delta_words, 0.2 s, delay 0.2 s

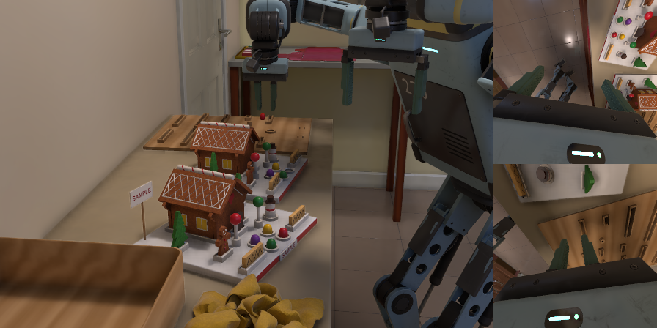R 47 369 1478, 2 99 13, -98 0 18, 25. L 224 236 956, 0 100 0, -85 0 52, 110. Base. Camera 501, 0 34 94, 100 1 0

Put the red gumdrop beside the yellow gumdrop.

R left 3 down 15 away 114 cw 38 L right 0 B500500500
